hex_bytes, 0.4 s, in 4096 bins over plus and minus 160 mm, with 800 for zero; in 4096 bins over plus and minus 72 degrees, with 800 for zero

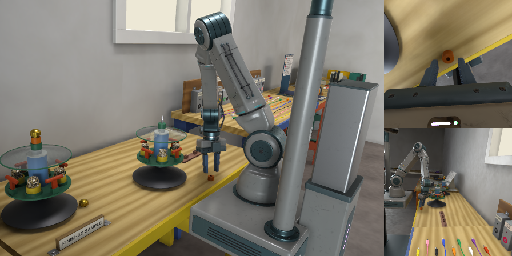R 114 526 1177, 7 98 -16, 90 0 43, 37. Base. Camera 570, 2 29 96, 100 -7 0

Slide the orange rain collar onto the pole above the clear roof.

8117FD8CF7FD8007F2A99800800800
